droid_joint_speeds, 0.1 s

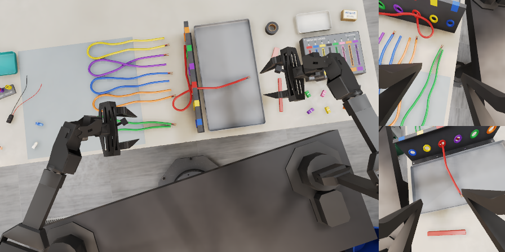R joints 2 -6 108 36 73 93, 399 -341 135, 10 57 -82, 99 -17 0, 66. L joints 38 18 77 32 71 108, 393 85 130, -10 -55 -83, -98 21 -2, 66. Camera 290 -56 982, 7 -2 -100, -31 -95 0

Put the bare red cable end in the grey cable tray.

done
